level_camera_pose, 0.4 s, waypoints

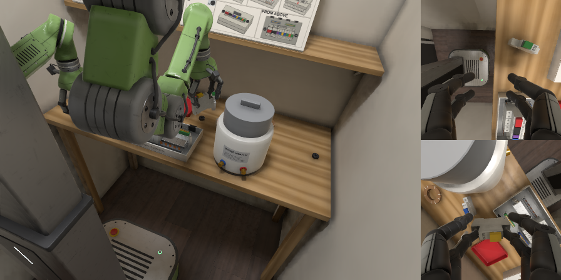R 19 468 715, 14 99 3, -82 13 -55, 61, tips 19 -39 147, 18 39 146, -18 28 149, -18 -28 149. L -394 524 685, 0 100 0, 35 0 94, 58, tips 18 37 146, 18 -36 147, -18 -38 147, -18 38 147. Base. Camera 1442, 6 68 73, 100 -8 0
R505617429514599503418513445061t500500500i500500500m500500500r500500500 L402631421500600500535500594058t500500500i500500500m500500500r500500500 B500500500

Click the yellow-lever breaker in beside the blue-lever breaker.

R487621420501600500442501419062m500485497r500514497 L402631421499600501535499594058
